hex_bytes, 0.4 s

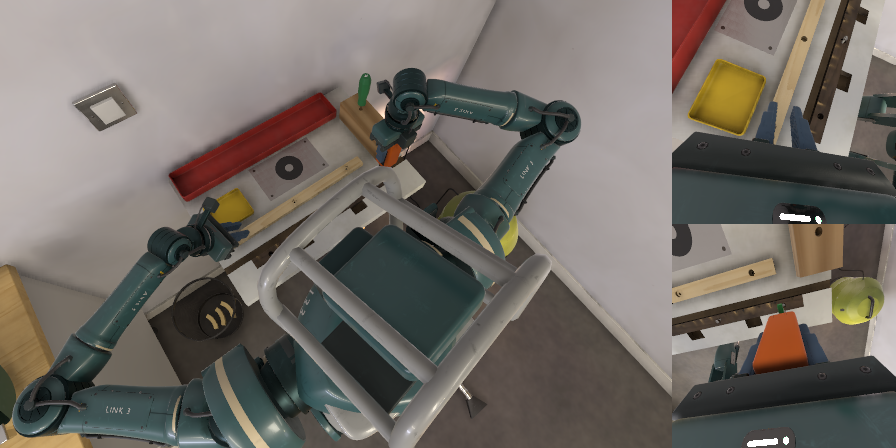R 160 719 470, 0 100 1, 81 0 59, 42. L -202 820 298, 44 78 45, 72 0 -70, 20. Base. Camera 884, 4 93 36, 100 -4 0

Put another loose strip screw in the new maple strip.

800800800800800800B5DAD1A20A7383E8397B5D1C800800800
